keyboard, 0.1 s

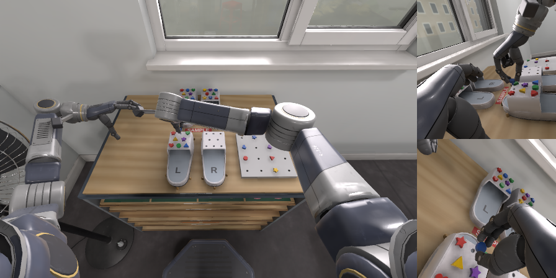R -117 501 449, 0 100 1, -1 -1 100, 12, tips 14 31 125, 24 58 125, 7 58 126, -10 41 62, -21 39 56. L -297 465 433, 65 76 -8, -67 53 -52, 96, tips 15 23 117, 21 -116 118, 4 -117 119, -12 -117 115, -28 -114 95. Base. Head 0 52. Camera 621, 0 79 61, 100 0 0

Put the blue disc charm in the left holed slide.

R> f2 x12 L> x1
